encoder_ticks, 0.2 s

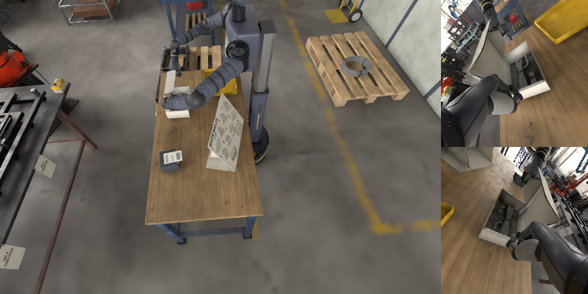R joints 40 46 -55 96 82 -59 -44, 491 -160 133, 0 1 -100, 24 97 1, 0, tips 34 65 102, 21 42 64, 5 41 65, -10 38 59, -22 38 55. L joints 88 48 -123 91 -50 31 112, 501 191 132, 0 0 -100, -18 98 0, 0, tips 34 -65 102, 20 -42 63, 5 -40 64, -10 -37 59, -22 -38 54. Torso joints 824. Base. Camera 185 1219 1280, 2 -53 -85, -100 6 -6
2503,2574,1419,3141,2985,1377,1552,0,34,65,102,21,42,64,5,41,65,-10,38,59,-22,38,55,3046,2597,647,3084,1483,2398,3321,0,34,-65,102,20,-42,63,5,-40,64,-10,-37,59,-22,-38,54,824,0,0,2048

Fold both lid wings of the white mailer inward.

2509,2552,1407,3148,2956,1375,1587,0,34,65,102,21,42,64,5,41,65,-10,38,59,-21,37,55,3056,2575,629,3101,1467,2371,3357,0,34,-65,102,20,-42,63,6,-41,65,-10,-37,59,-21,-37,55,824,0,0,2048
